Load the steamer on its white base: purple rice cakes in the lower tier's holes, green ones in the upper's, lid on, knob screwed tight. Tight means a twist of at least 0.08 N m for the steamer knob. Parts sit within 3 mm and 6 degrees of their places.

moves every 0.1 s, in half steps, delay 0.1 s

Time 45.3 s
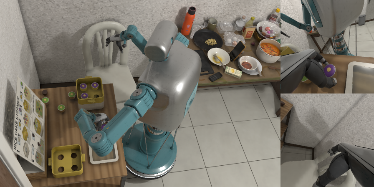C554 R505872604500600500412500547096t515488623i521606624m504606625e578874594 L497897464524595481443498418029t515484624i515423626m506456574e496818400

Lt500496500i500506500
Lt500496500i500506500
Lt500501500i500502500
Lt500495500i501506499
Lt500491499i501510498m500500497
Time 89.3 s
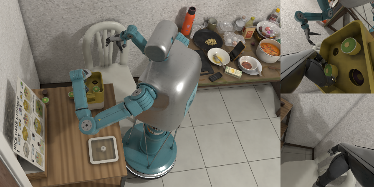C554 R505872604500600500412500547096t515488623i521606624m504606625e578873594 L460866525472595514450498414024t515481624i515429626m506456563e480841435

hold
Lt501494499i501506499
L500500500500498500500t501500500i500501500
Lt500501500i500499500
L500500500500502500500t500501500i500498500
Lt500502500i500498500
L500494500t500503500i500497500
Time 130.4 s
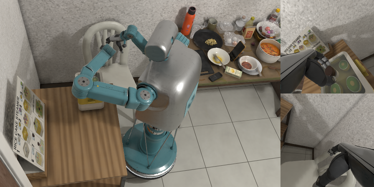C554 R505872604500600500412500547096t515488623i521606624m504606625e578873593 L471845518500600500591500542038t516480625i524427625m507427625e469792461

L500500500500518500500t500498500i500505500m500505500e503476486
L500500500500536500500t500501500i500505500m500505500e508468471
L500500500502564499500t500501500i500505500m499500500e509474442
L500500500501588497500t500498500i500501500m500501500
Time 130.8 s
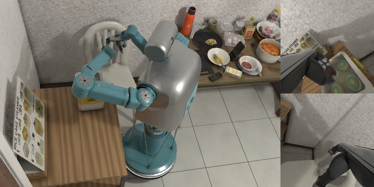C554 R505872604500600500412500547096t515488623i521606624m504606625e578874594 L471846518500600500597500523030t515478625i524433626m507432625e471786454

L500500500499600498500t500492498m500501499
L500500500500602500500t501488498i499502499m500504499
L500500500502602499500t501488497i499505498m500505498
L500500500502602499500t500489498
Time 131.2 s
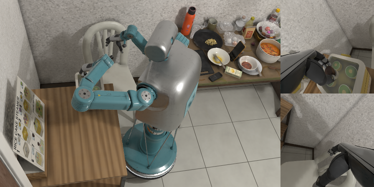C554 R505872604500600500412500547096t515488623i521606624m504606625e578874594 L471846518500600499588499452028t516475624i524433625m506432625e474791433

L498500501502598499500i500506499
L498500501502594499500m500505499e519516451
L498500501502592499500
L498500501502590499500
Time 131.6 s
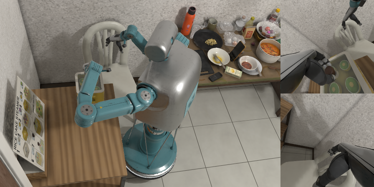C554 R505871604500600500412500547096t515488623i521606624m504606625e578873593 L471846518500600499534499406027t516475625i524434625m507433625e478796423

L499500503502592499500e489528511
L499500503501596497500
L499500503501602497500
L499500503499604498500
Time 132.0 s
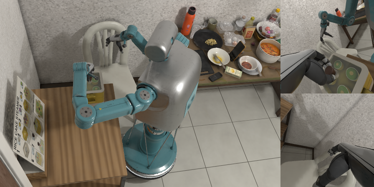C554 R505872604500600500412500547096t515488623i521606624m504606625e578874594 L471846518499600500475500403027t516475625i524434626m507433625e475800426

L501500502499604498500
L501500502499602498500
L502500504499602498500e481502592
L502500504500604500500e487488596
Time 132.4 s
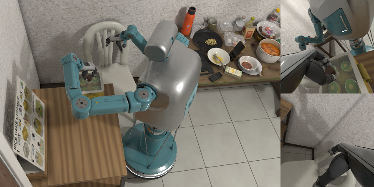C554 R505872604500600500412500547096t515488623i521606624m504606625e578874594 L471846518500600500411500455027t516475625i525434626m507433625e469804446

L503500501500604500500
L503500501498604501500e500486589
L503500503498604501500e507460581
L503500503498604501500e515434574
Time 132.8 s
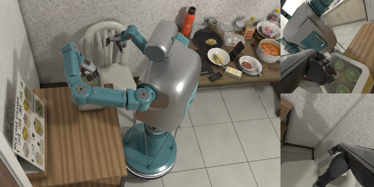C554 R504872604500600500412500547096t515488623i521606624m504606625e578874594 L471846518500600501402499520027t516475625i525434626m507433625e468802460

L503500501497592499500e520432559
L502500499497574499500e517450543
L502500499498550501500
hold
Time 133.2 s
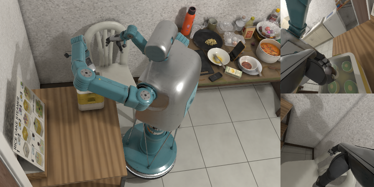C554 R505872604500600500412500547096t515488623i521606624m504606625e578874594 L471846518500600501435500576027t516475625i525434626m507433625e471789472

L502500499498506501500
hold
hold
L501500502500498500500t499492498i499504499m500504499
